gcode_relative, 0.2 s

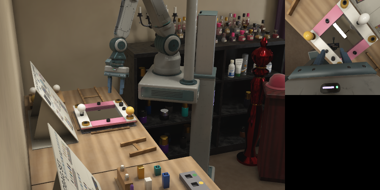R 257 318 135, 2 23 -97, 100 -10 0, 50. Base. Camera -247 1867 760, 22 -90 -37, -97 -23 0

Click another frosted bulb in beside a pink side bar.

G91 G1 X45.8 Y-24.9 Z-1.2 A0.7 B0.1 C3.5 S49.6
